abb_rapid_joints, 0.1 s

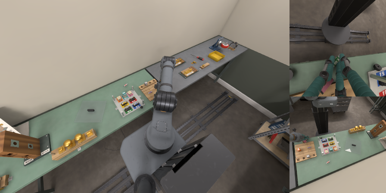R joints 45 0 80 74 -17 69 -107, 364 -286 13, -37 41 -84, -56 62 55, 17. Torso joints 870. Base. Camera -1 129 885, 47 -32 -82, -56 -83 0
MoveAbsJ [44.9,-0.5,80.0,74.1,-16.9,69.4,-107.0], vmax, fine, tool0;
g_MoveTo 16.7;
Set_torso [870.0];
Set_base [0.0,0.0,0.0];

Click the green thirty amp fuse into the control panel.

MoveAbsJ [44.9,-0.5,78.7,75.4,-17.0,69.4,-107.0], vmax, fine, tool0;
g_MoveTo 0.0;
Set_base [0.0,0.2,0.0];
